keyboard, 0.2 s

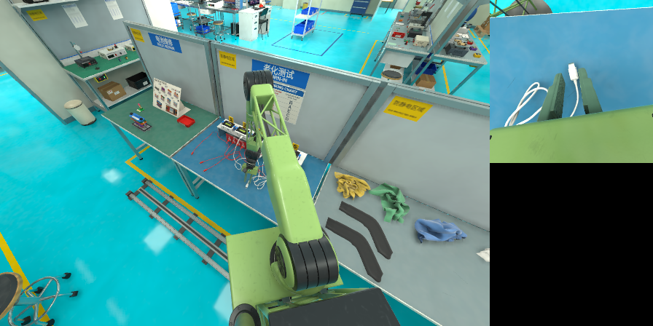R 17 1043 631, -17 87 -47, -94 0 33, 26. Base. Head -10 52. Camera 1088, 0 79 62, 100 0 0

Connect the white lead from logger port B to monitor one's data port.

> a2 f12 s4
